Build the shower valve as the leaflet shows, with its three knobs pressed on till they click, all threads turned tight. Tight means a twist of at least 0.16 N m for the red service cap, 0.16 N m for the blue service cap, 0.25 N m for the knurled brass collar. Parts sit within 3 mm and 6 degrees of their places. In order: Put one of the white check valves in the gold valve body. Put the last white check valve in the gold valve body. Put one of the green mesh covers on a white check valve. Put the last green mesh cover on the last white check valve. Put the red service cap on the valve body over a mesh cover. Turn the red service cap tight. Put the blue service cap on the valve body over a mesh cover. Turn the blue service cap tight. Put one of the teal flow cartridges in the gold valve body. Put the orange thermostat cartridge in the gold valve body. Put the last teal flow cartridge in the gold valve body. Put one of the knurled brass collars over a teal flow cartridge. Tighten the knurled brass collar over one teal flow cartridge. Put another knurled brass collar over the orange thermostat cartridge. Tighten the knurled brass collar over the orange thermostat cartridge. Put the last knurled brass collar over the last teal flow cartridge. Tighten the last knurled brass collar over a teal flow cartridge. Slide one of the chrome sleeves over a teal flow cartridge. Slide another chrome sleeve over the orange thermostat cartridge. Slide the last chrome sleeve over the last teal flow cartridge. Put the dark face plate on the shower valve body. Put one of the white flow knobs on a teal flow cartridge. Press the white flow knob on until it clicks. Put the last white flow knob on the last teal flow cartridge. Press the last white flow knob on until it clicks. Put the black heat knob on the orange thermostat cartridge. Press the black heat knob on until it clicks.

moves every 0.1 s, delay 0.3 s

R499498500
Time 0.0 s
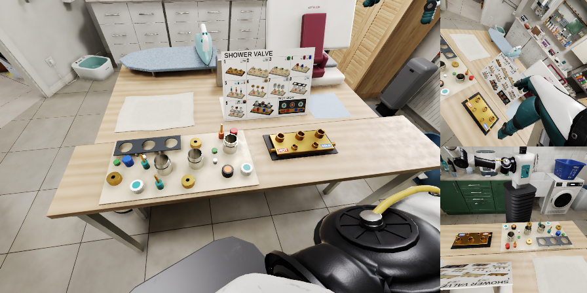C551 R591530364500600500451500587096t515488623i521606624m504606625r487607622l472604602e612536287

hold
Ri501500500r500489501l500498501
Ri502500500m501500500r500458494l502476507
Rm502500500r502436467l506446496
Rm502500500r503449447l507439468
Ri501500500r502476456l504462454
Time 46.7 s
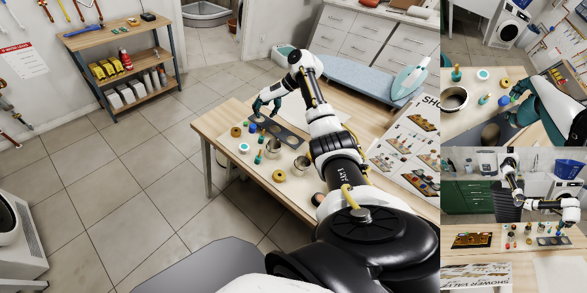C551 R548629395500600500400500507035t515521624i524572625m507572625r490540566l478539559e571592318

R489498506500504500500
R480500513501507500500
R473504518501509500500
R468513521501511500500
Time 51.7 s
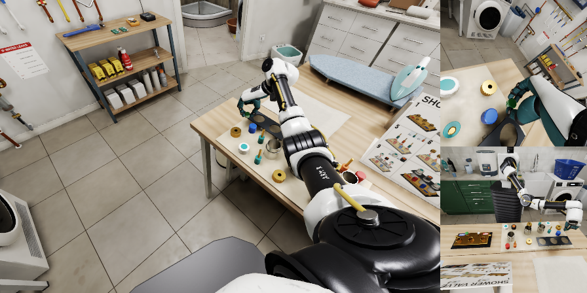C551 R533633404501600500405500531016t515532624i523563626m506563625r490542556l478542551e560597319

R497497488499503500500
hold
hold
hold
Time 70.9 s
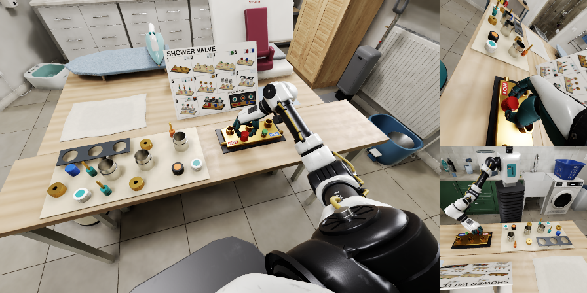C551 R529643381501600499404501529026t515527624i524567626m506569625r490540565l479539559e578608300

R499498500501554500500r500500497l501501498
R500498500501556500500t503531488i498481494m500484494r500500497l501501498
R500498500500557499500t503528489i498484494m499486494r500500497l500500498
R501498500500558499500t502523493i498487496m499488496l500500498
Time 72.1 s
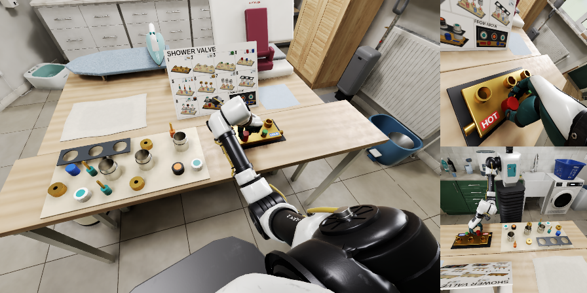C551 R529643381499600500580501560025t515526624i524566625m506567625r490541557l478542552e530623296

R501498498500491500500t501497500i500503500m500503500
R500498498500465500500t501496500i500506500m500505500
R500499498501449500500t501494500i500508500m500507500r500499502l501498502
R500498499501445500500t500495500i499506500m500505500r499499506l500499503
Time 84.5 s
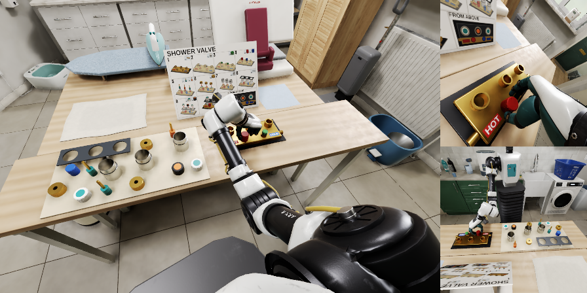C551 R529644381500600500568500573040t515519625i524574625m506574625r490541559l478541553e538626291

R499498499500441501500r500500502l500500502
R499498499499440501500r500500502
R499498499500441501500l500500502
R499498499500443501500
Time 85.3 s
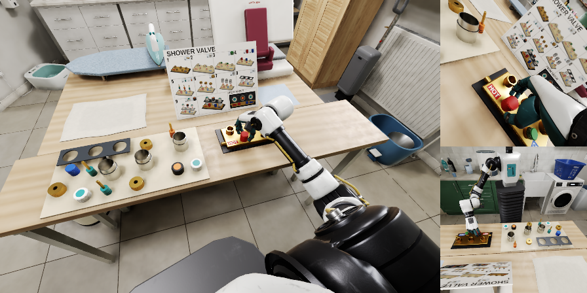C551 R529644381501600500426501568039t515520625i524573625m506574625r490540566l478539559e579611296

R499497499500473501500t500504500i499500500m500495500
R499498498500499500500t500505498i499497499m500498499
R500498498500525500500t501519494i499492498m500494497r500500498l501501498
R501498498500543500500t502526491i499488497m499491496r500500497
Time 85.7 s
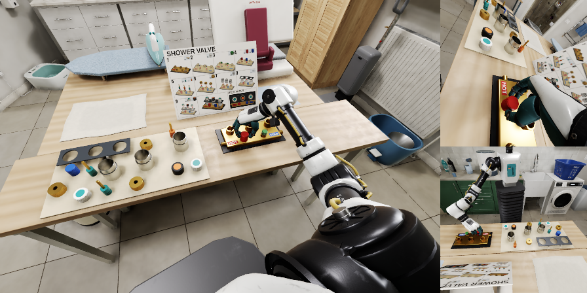C551 R529644381500600500401500511029t515525625i524569625m506568625r490540566l478539559e573607306

R500498499500551500500t503524492m499490496l501501497
R499498499501552500500t503523492i498487497m499488496r500500497
R498498499501553500500t503526491i497485496m500487495r500500497l500500498
R499498500501556500500t503527490m500487495l500500498
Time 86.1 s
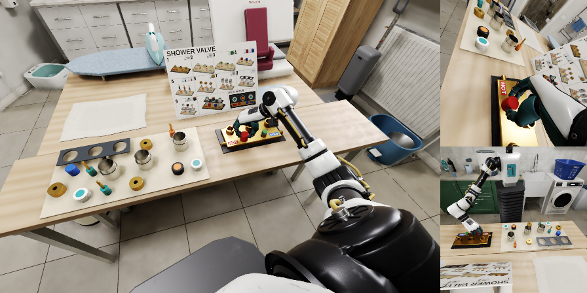C551 R529644381500600499410500544025t515529624i524568625m506568625r490540563l479540557e580609298

R499498500500559500500t504532487i497483495m500485494r500500497l500500498
R500498500500560499500l500501498
R500498500500561499500r500501497l500501498
R500498500500561499500t504531488i498484495m500487495l500501498
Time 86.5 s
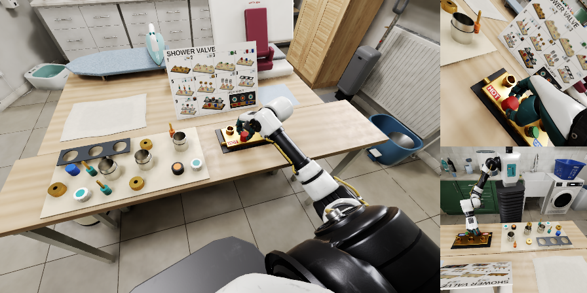C551 R529644381499600500461500592024t515528624i524567625m506567624r491540560l479540555e570620289

R500498500499562499500t503529489i498486496m500488496l500501498
R500498500499562499500t503527490i498487496m500490496r499501499
R500498500499562499500t503524492i498489497m499491497r499501499
R500498500499562499500t503522493i498490497m499492497
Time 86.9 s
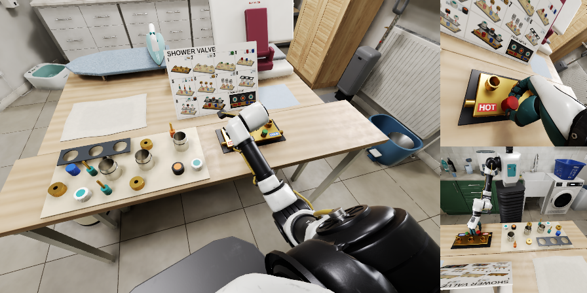C551 R529644381499600501539500592024t515528624i524567625m506567624r491541557l478541552e543627289

R501497499499552499500t501513497i499494499m500495499
R501497499499531499500t500501500i500499500m501499500
R501498499500502499500t500498500i500502500m501502500r501500500
R501498499499470500500t501497500i500504500m500504500
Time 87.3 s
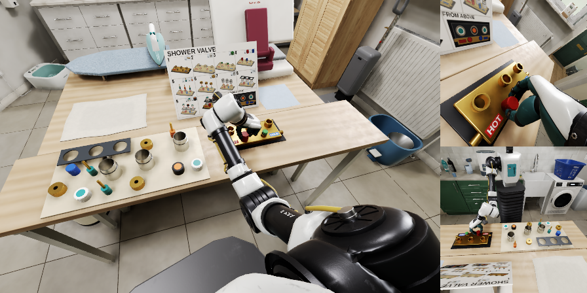C551 R529644381499600500594501535025t515527624i523567625m506567625r490542556l478542551e526620300

R500498498499449500500t501493500i500508500m500508500r500500502l500499501
R500498498500440500500t501494499i500505500r500499504l500498504
R500499498500438500500m500503500l500499503
R500499499500438500500t500500499r500499506l501499505
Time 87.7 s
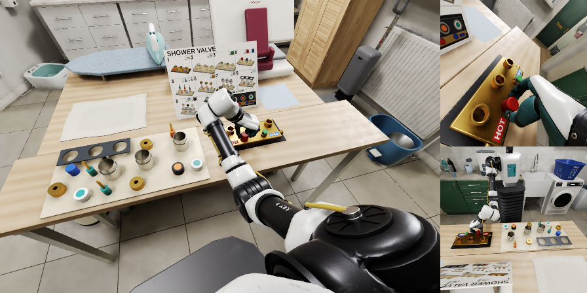C551 R529644381500600500591500541032t515523625i524570625m507570625r491542557l478542551e530623296

R499499499500438500500t500501500l501499504
R498498499500439500500r499500504l501499504
R499498498500439500500t500501501l500500502
R499498498500440501500r500500502l500500502
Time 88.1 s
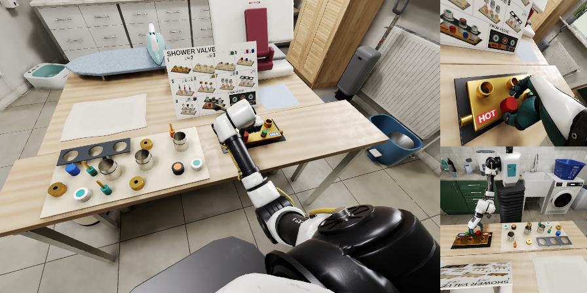C551 R529644381500600500533500594041t515518624i524574625m507574625r491540562l479540556e550627288

R499499498499442501500l500500501
R499498499499445501500
R499498500499446501500t500507500i500494500m500494500
R500497500499447501500t500513500i500488500m500488500
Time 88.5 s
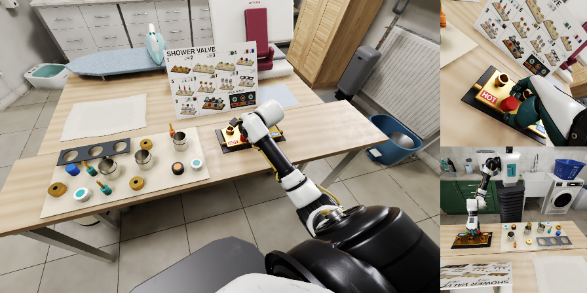C551 R529644381501600500455500589040t515519625i524574625m507574625r490540566l479539559e575616291

R500498500499447501500m500488500
R499497499500460502500t500506498i500498499m500498499r500500499
R499498498500479502500t501518494i498492497m499494496r500500497l500500498
Rt503532487i498486495m499489494
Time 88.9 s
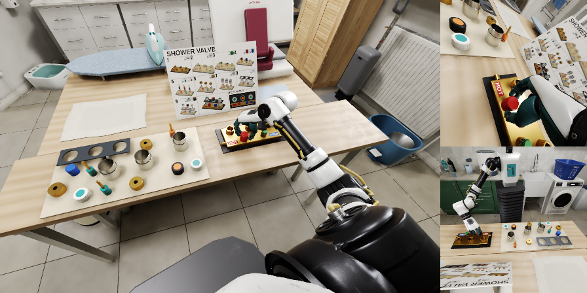C551 R529644381501600500408501538028t515526625i524568626m507568626r490540566l479539559e576608302

Rt503533486i498484495m499487494r500500497l501500497
Rt503534486i498481494m500484494r500500497
R499497499500505500500l501501497
R499497499500521499500r500500497
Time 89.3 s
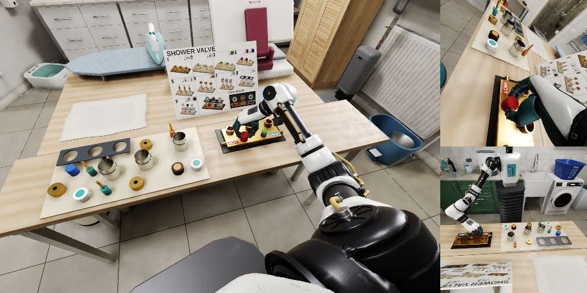C551 R529644381500600500401500512025t515528624i524568625m506567625r490540564l479539558e574607305

R499497499500537499500r500500497l500500498
R499497498500546500500l500500498
R500498499500548500500r500501497l500500498
R499498499500548500500
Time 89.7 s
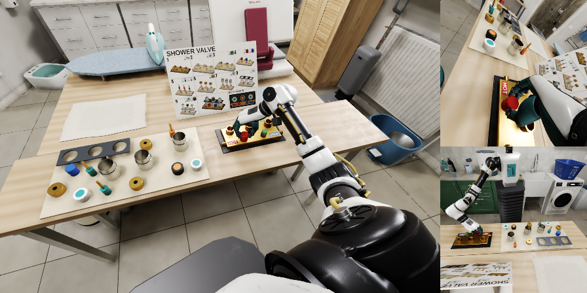C551 R529644381500600500404500528024t515528624i525567625m507567625r490540560l479540555e578608300

R499497499500548500500
R499497499501547500500t505534486m499484493r499501499l500501499
R499498500501545500500
R499497500500535499500
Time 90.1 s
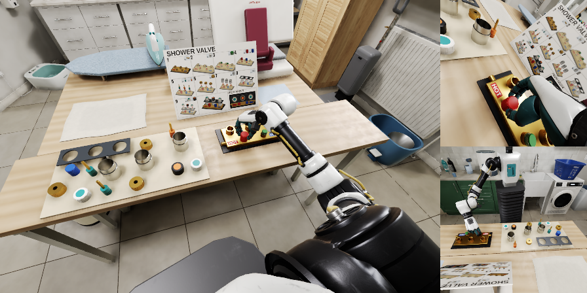C551 R529644381500600500439500579024t514528624i525567625m507567625r491541557l479540552e576615292

R500497500500525499500r500501499l500501499
R500497500500519499500
R500497500500518500500
R500497500500518500500
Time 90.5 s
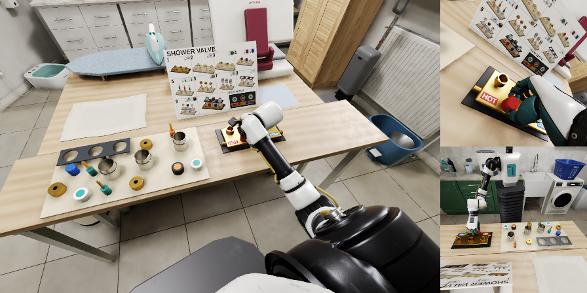C551 R529644381500600500487500599024t515528624i525567625m506567625r490542557l478541552e562624288

R500497500500518499500
R500497500500518499500
R500497500500518499500
R500497500500518500500t507535485
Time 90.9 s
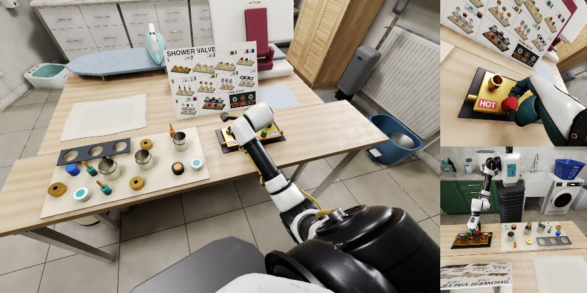C551 R529644381499600500512500599024t515528624i525567625m506567625r490543556l478542551e554626287

R500497499500517500500
R501497499500513500500
R501497499500510499500
R501497499499507499500t510535485
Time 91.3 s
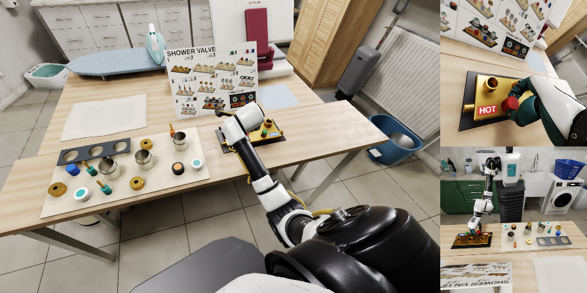C551 R529644381499600500534500594024t512527624i525566625m507567625r490543556l478542551e546627288

R501497499499507499500
R501497499500506500500
R501497499500507500500t512535485i496483494
R500498499500500500500
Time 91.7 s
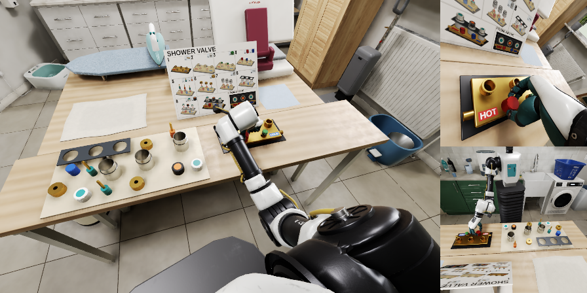C551 R529644381500600500546500589024t512528624i525566625m507567625r490543556l478542551e543627289

hold
hold
hold
hold
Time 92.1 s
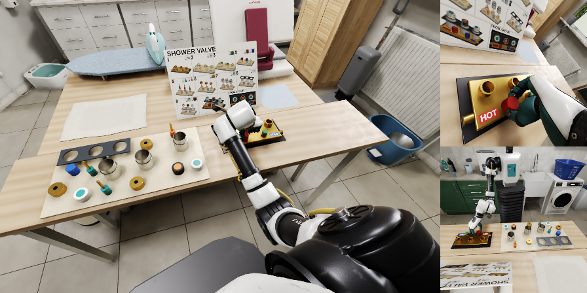C551 R529644381500600500549500587025t513527624i524566625m507567625r490543556l478542551e542627289

Rt511532487i498484495m499486494
Rt505515496i499493498m499493498
Rt500499500i500501500m500501500
R500498499500497499500t500498500i499503500m500503500
R500498498499481499500t500496500i499505500m500505500
R500498498499462500500t501491500i500510500m500509500r500498502l500499501
R500498499500450500500t502492500i500507500m500505500r500498506l501498505
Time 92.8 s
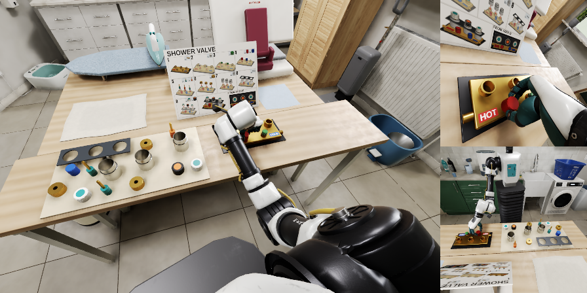C551 R529644381500600500547500588029t513525625i524568625m506568625r490543556l478542551e542627289

R500498499500447501500t502495500i500503500r500500505l500499504
R499499498500447501500t501500500r500499504l500499503
R498497498500450501500r500500502l501498503
R498491498500466501500r500500502l501498503
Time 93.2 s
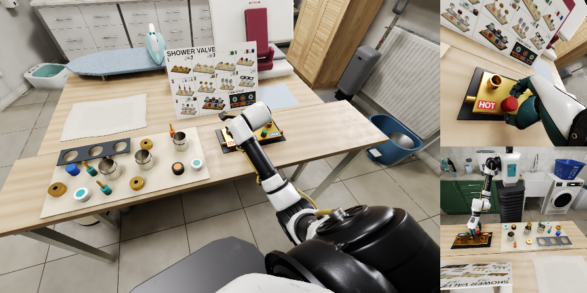C551 R529644381501600500492500600044t514517624i524576625m506575625r490541560l478540555e561624288

R497483499500484501500r500500502
R492472500500495501500r500500502
R485465502500497500500t500499500i500501500m500501500r500500502l500501501
R471465506500495500500r500500502
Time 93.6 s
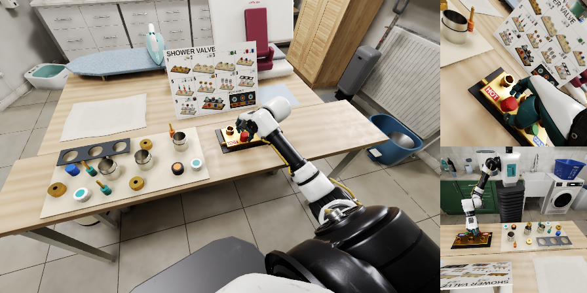C551 R528642381501600500447501585043t515518625i524575625m506575625r490541563l479538558e576615292

R458474508500493500500l500501501
R448485510500491500500
R446493511500491500500
R448497510500491500500
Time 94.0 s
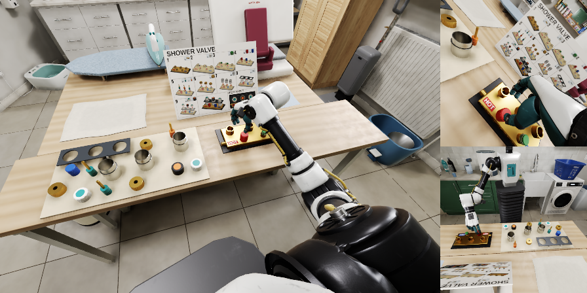C551 R519630383500600500442500581044t515517625i524576625m507576625r490540565l479539559e564616299

R454498508500492500500
R466498506501493500500
R477498504501496500500
R489498501501498500500
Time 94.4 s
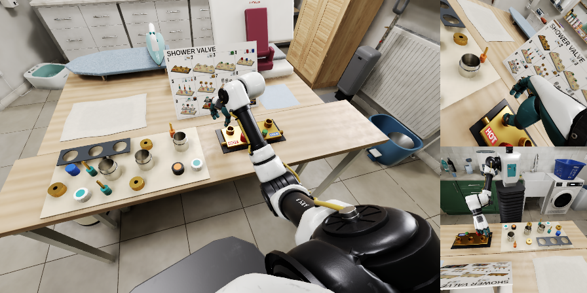C551 R499629387500600499433501574044t515517625i524576625m507576625r490540566l479539559e539618304

hold
hold
B500500501
R499498499 B500500507
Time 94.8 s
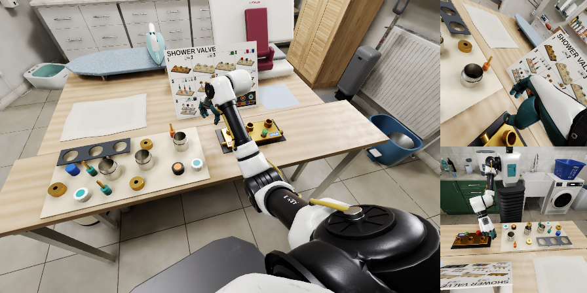C551 R493629388500600500430500571044t515517625i524576625m507576625r490540566l479539559e533616305

B500500519
B500500533
B500500546
B500500557
B500500567
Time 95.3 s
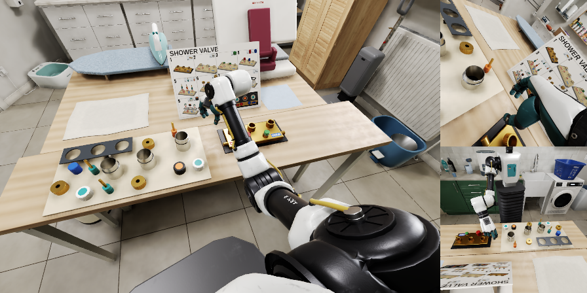C551 R493629388500600500430500571044t515517625i524576625m507576625r490540566l479539559e531616306

B500500574
B500500578
B500500580
B500500579
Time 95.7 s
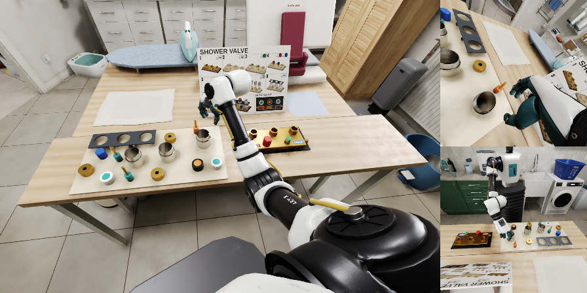C551 R493629388500600500430500571044t515517625i524576625m507576625r490540566l479539559e530616306

B500500575
B500500568
B500500559
B500500549
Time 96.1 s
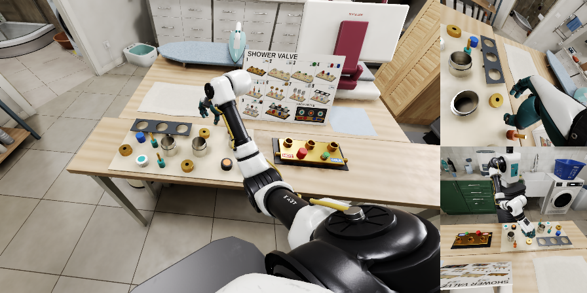C551 R493629388500600500430500571044t515517625i524576625m507576625r490540566l479539559e531616306

B500500536
B500500522
hold
hold
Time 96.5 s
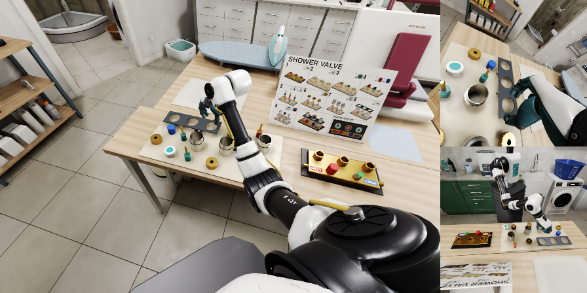C551 R493629388501600500430500571044t515517625i524576625m507576625r490540566l479539559e532616306

hold
hold
hold
R493498500500499500500
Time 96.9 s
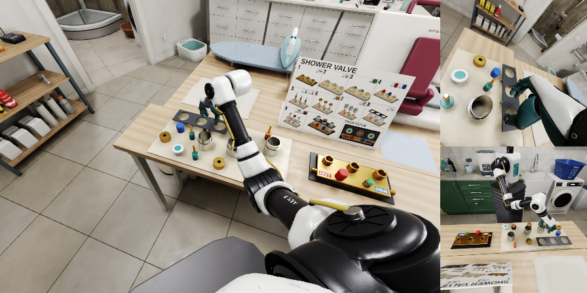C551 R493629388500600500430500571044t515517625i524576625m507576625r490540566l479539559e533616305

R485498502500498500500
R473498505500495500500
R463498507500493500500
R454498509500491500500
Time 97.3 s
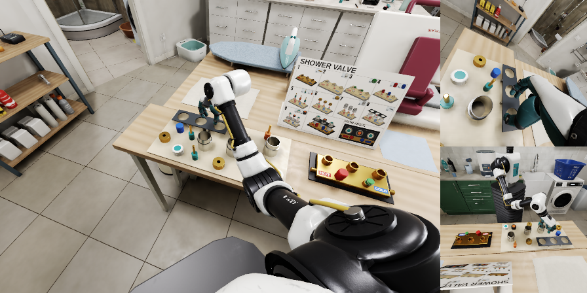C551 R491629389500600500429500570044t515517625i524576625m507576625r490540566l479539559e530616306

R450499510501491500500
R448504511501490500500
R451511510501491500500
R462521507500493500500
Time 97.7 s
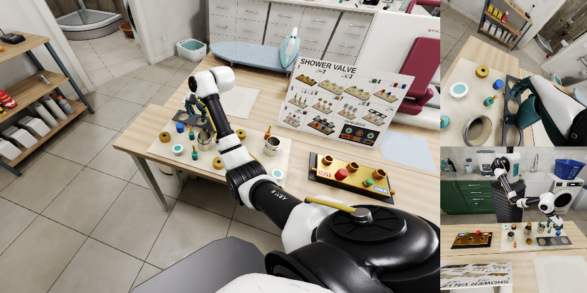C551 R475629393500600500422500562044t515517625i524576625m507576625r490540566l479539559e517609309

R474528504501495500500
R488527501
R496520500
R500510499
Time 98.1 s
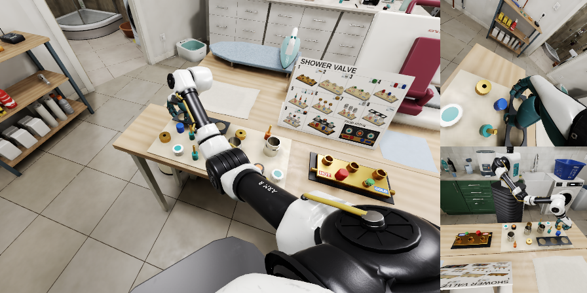C551 R460637396501600499416501554044t515517625i524576625m507576625r490540566l479539559e507602311

hold
hold
hold
R501505499
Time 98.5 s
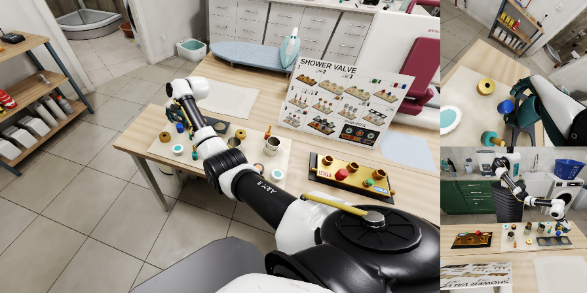C551 R459642396500600500415500553044t515517625i524576625m507576625r490540566l479539559e507602311

R502512500
R502516499
R500513499
R499507499
hold
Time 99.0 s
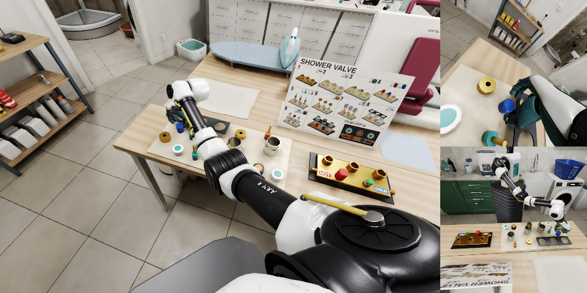C551 R459646397500600500415500553044t515517625i524576625m507576625r490540566l479539559e507603311

hold
R500498498t500507500i500494500m500494500
Rt500513500i500488500m500488500
Rt500506500i500494500m500494500
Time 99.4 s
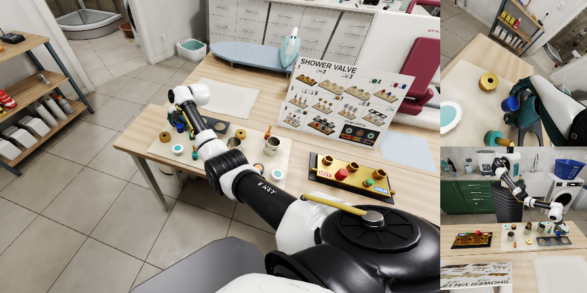C551 R459649397500600500415500553044t515517625i524576625m507576625r490540566l479539559e507603311

Rt501508498i500496499m500497499
Rt502516495i499494498m499494497r500500497l500500498
Rt503525492i499489497m499489496l501500497
Rt502523493i499488497m499488496r500500497
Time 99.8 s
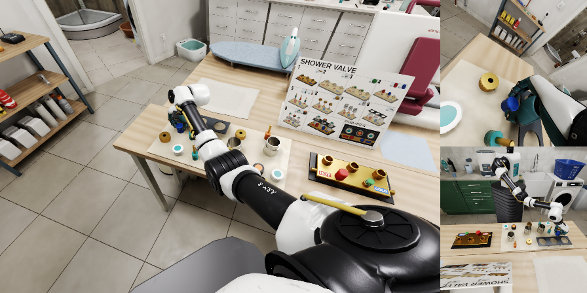C551 R459649396500600500415500553029t515525625i524568625m507569625r490540566l479539559e507603311

Ri498487497m500488496r500500497l501501498
Rm500488496r500500497l501501498
Rl500500498
Rt502523492r500500497l500500498
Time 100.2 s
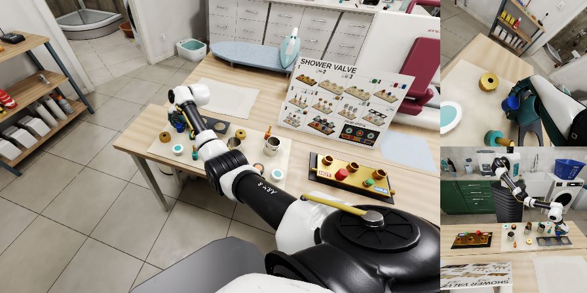C551 R459649396500600500415500553025t515528624i524567625m506568625r490540562l479539556e507603311

hold
R500494499r500501497l500501498
R499487499
R500475499
R501462499t501522493r499501499l500501499
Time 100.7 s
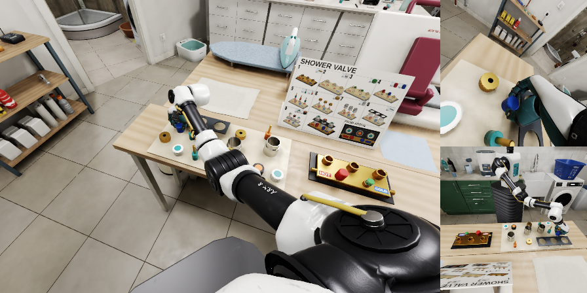C551 R459649396500600500415500553025t515528624i523567625m506568625r490540559l479540553e507603311

R509453498499498500500
R520449498499494500500
R535459496500490500500r500501499l500500499
R547471496500487500500
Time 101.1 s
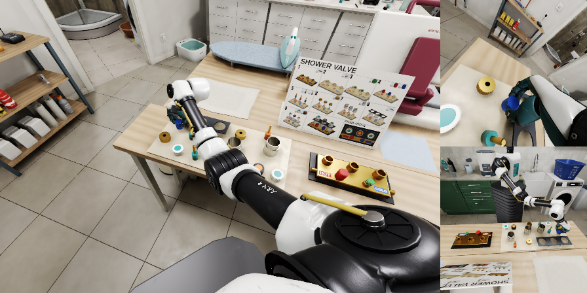C551 R460639397500600501415500553025t515528624i523567625m506568625r490542557l478541552e507602312

R553485495499486500500
R552493496499486500500
R545497496500487500500
R533499496500490500500
